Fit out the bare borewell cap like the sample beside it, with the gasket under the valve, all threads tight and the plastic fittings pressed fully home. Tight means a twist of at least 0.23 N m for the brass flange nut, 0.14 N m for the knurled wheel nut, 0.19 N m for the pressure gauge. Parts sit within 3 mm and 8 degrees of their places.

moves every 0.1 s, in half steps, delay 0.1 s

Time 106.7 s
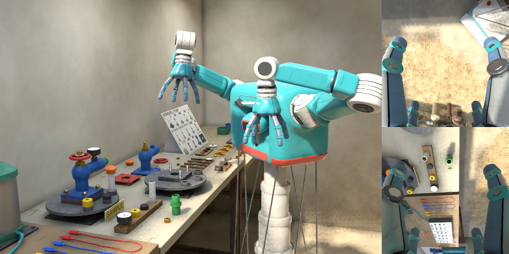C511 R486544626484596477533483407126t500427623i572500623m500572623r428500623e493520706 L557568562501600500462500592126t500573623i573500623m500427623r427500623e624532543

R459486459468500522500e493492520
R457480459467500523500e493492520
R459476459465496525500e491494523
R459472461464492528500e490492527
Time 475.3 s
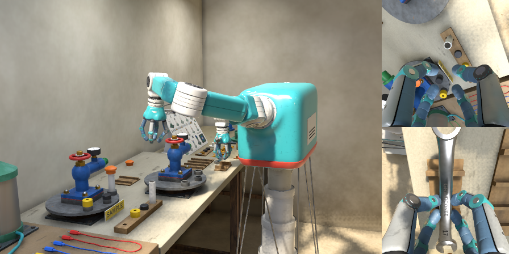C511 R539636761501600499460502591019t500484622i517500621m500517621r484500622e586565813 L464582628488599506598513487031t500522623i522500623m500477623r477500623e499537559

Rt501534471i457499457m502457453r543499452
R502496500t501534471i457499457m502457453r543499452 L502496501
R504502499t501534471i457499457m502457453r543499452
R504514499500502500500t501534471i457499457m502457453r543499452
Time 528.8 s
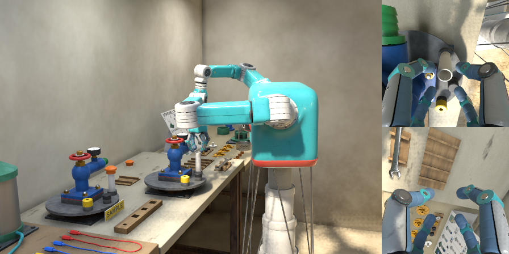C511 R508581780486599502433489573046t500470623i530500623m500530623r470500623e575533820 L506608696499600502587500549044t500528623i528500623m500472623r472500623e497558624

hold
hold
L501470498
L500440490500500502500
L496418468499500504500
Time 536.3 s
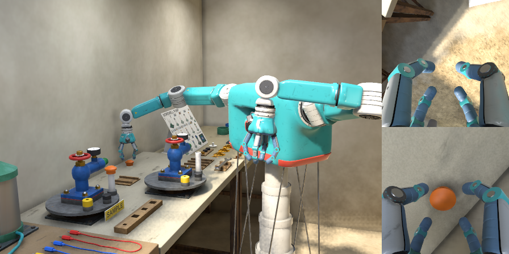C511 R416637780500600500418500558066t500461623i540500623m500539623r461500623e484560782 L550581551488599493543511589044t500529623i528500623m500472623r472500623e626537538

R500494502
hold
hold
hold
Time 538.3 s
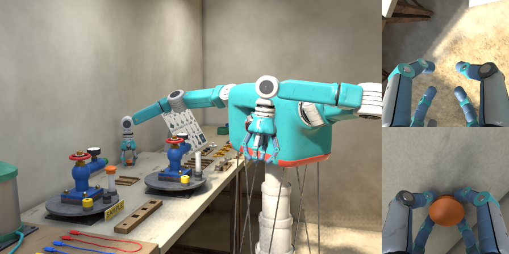C511 R416646782500600500419500558038t500475623i525500623m500526623r474500623e483565781 L550581551488599493543511589044t500529623i528500623m500472623r472500623e626537538

Rt500526486i465500477m500464477r535500477
R502494500
R502488500t500522487
R500478500
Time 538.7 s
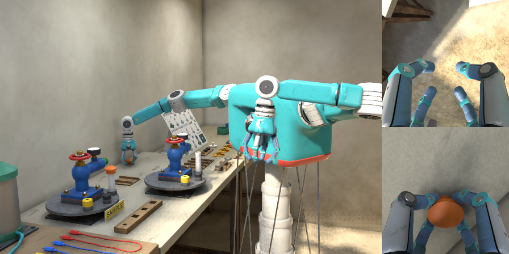C511 R416646782500600500419500559029t500480621i520500621m500522621r479500621e483565781 L550581551488599493543511589044t500529623i528500623m500472623r472500623e626537538

R500470500
R500474502
R502486501
hold
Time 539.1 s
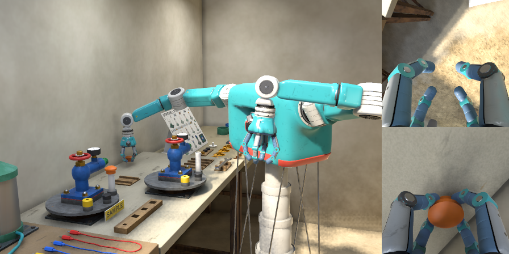C511 R416641782500600500419500559029t500480621i520500621m500522621r479500621e484562782 L550581551488599493543511589044t500529623i528500623m500472623r472500623e626537538

hold
hold
R500486500
R500476500
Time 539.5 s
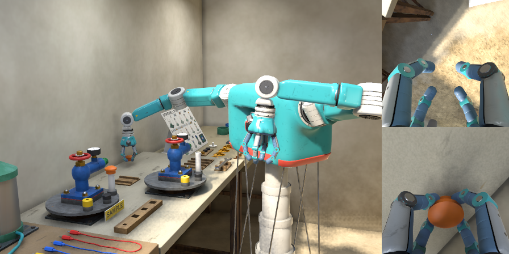C511 R416641782500600500419500559029t500480621i520500621m500522621r479500621e484562782 L550581551488599493543511589044t500529623i528500623m500472623r472500623e626537538

R500480502
hold
hold
B500500499
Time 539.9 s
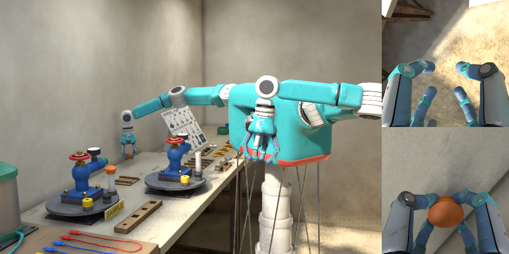C511 R416638782500600500419500559029t500480621i520500621m500522621r479500621e484560783 L550581551488599493543511589044t500529623i528500623m500472623r472500623e626537538

R502496500 B500500491
B500500475
R503498503 B500500459
R503498505 L499496502 B500498446
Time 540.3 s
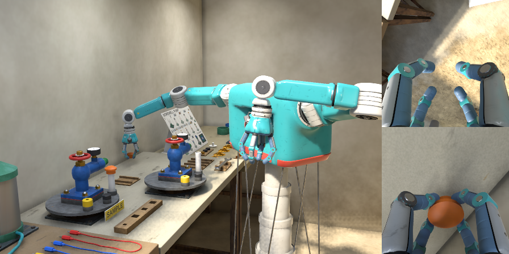C511 R420638787500600500421500561029t500480621i520500621m500522621r479500621e488560786 L546581552488599494546511588044t500529623i528500623m500472623r472500623e622537537

L496498501 B500497438
R500498502 B500496433
B501494436
B501492445
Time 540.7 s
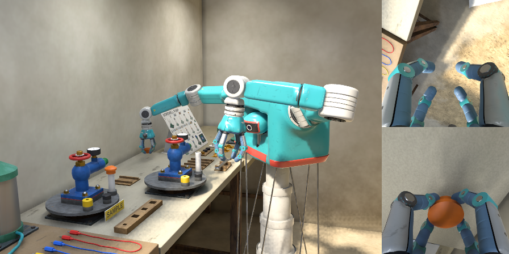C511 R442638813500600500433500574029t500480621i520500621m500522621r479500621e509560801 L525581560487599496560511579044t500529623i528500623m500472623r472500623e597538532

B500490458
B500489476
R500496498 L504498499
R499498496 L504498499
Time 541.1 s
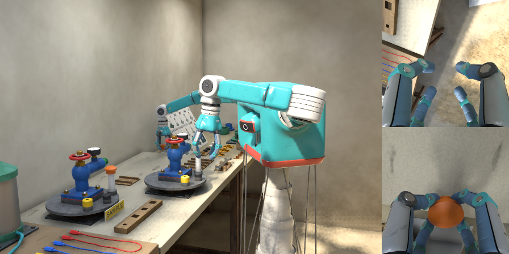C511 R460638830500600500443500582029t500480621i520500621m500522621r479500621e525560809 L510581568487599497570511570044t500529623i528500623m500472623r472500623e577538531

Ri468501478r533501478
R502496500
Ri468501478r533501478
Ri468501478r533501478
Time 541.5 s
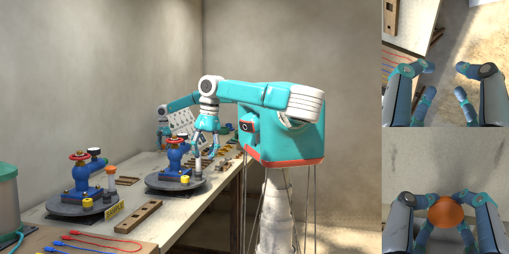C511 R460638830500600500443500582029t500480621i520500621m500522621r479500621e525560809 L509581568486599498570511570044t500529623i528500623m500472623r472500623e577537531

Ri468501478r533501478
R502496501i468501478r533501478
Ri468501478r533501478
Ri468501478r533501478
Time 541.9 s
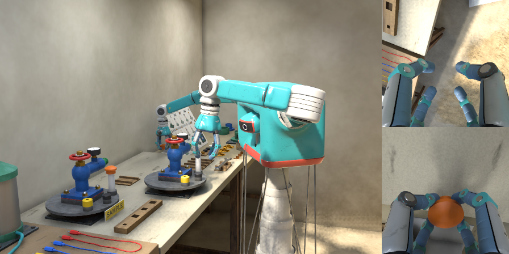C511 R459638830500600500443500582029t500480621i520500621m500522621r479500621e524560809 L510581568486599497570511570044t500529623i528500623m500472623r472500623e578537531

R504492491i468501478r533501478 B500500500
R515482467i468501478r533501478
R524468438500502500500i468502478r533502478
R537456410i468502478r533502478
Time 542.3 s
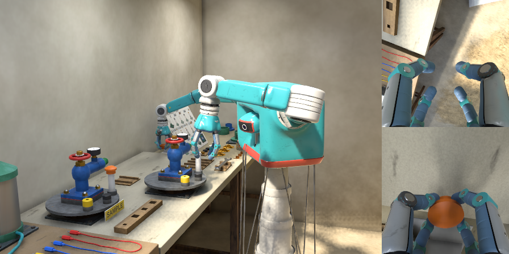C511 R459637826500600500443500582029t500480621i520500621m500522621r479500621e525558810 L509582568487599497570511570044t500529623i528500623m500472623r472500623e577538531

R544448394500504500500i468502478r533502478
R545446385500504500500i468502478r533502478
R543446384500504500500i468502478r533502478 L498498500
R545448385500504500500i468502478r533502478
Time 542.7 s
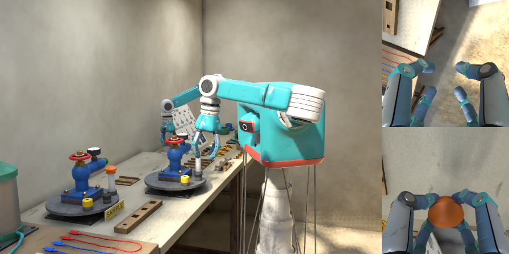C511 R468627805500600501445499583029t500480621i520500621m500522621r479500621e535547814 L510581568486599497570511570044t500529623i528500623m500472623r472500623e578538531

R545446385500504500500i468502478r533502478
R545446384500504500500i468502478r533502478
R543446384500506498500i468502478r533502478
R544448386500506498500i468502478r533502478
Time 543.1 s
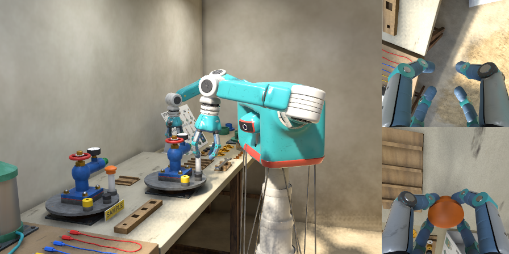C511 R478616780499600502447498585029t500480621i520500621m500522621r479500621e538541815 L510581568486599497570511570044t500529623i528500623m500472623r472500623e578538531

R544448386502504500500i468502478r533502478e465494482
R544446386502504500500i468502478r533502478e452494475
R544446386500506500500i468502478r533502478
R545448385500506500500i468502478r533502478
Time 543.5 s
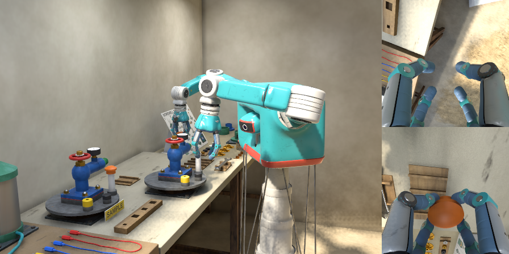C511 R487605756499600503450497586029t500480621i520500621m500522621r479500621e531540811 L510581568486599497570511570044t500529623i528500623m500472623r472500623e578538531

R544448386500506500500i468502478r533502478
R544446386500506500500i468502478r533502478
R545448385502506500500i468502478r533502478e415488414
R545452385i468502478r533502478e419478399
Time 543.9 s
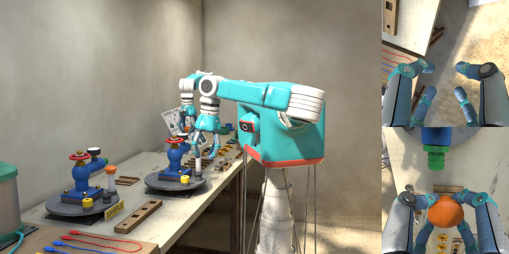C511 R496594731499600504454496589029t500480621i520500621m500522621r479500621e514540799 L510581568486599497570511570044t500529623i528500623m500472623r472500623e578538531

R544464388500504500500i468502478r533502478e428482394
R540486397500504500500i468502478r533502478e440490393
R531520418500504500500i468502478r533502478
R519562452i468502478r533502478
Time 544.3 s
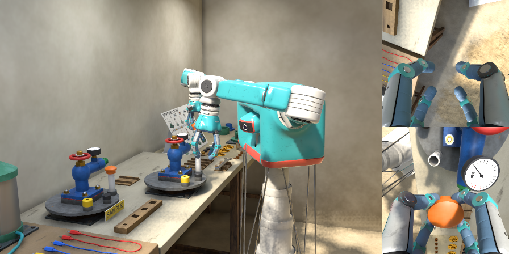C511 R505587707498600505456495590029t500480621i520500621m500522621r479500621e499536777 L510582568486599497570511570044t500529623i528500623m500472623r472500623e578538531

R508586482500502498500i468502478r533502478
R503580497i468503478r533503478 L502496501
R502556500i468503478r533503478
R502526501i468503478r533503478
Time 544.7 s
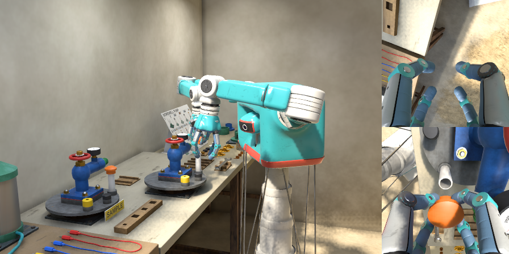C511 R508603701500600505458495590029t500480621i520500621m500522621r479500621e494546769 L510581568486599497570511570044t500529623i528500623m500472623r472500623e578538531

R502506501i468503478r533503478
Ri468503478r533503478 L502498501
Ri468503478r533503478
R499498494i468503478r533503478
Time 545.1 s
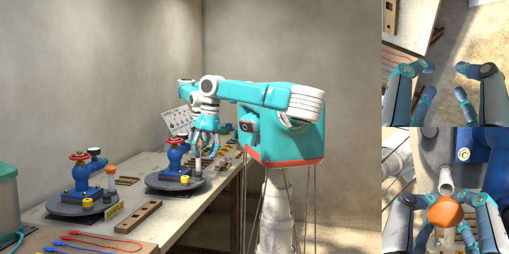C511 R508606701499600505458495590029t500480621i520500621m500522621r479500621e494548769 L510581568486599497570511570044t500529623i528500623m500472623r472500623e578538531

R493502481500500502500i468503478r533503478
R490506476i468503478r533503478
R493508479i468503478r533503478
R497508488500500502500i468503478r533503478
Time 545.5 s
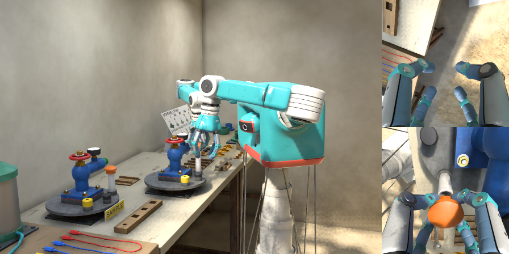C511 R506607698499600505458495590029t500480621i520500621m500522621r479500621e493549765 L510581568486599497570511570044t500529623i528500623m500472623r472500623e578538531

R499508496i468503478r533503478
R500508500i468503478r533503478
R502508500i468503478r533503478
R502508501i468503478r533503478
